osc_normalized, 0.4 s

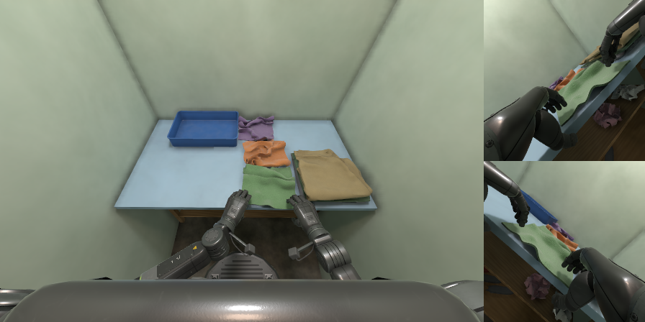R 313 -206 17, 48 10 -87, 86 18 49, 58, tips 15 10 124, 21 83 125, 4 83 125, -13 83 121, -28 86 110. L 337 -14 15, 49 -22 -85, -77 35 -53, 58, tips 15 -10 125, 21 -83 125, 4 -83 125, -13 -84 121, -28 -86 109. Base. Head 0 52. Camera 63 -1 665, 62 0 -79, 0 -100 0

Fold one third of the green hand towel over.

[0.000, 0.000, 0.000, 0.000, 0.000, 0.000, -0.21, 0.000, 0.000, 0.000, 0.000, 0.000, 0.000, 0.000, 0.000, 0.000, 0.000, 0.000, 0.000, 0.000, 0.000, 0.000, 0.002, -0.004, -0.010, 0.000, 0.000, 0.000, -0.21, 0.000, 0.000, 0.000, 0.000, 0.000, 0.000, 0.000, 0.000, 0.000, 0.000, 0.000, 0.000, 0.000, 0.000, 0.000, 0.000, 0.000, 0.000, 0.000, 0.000]
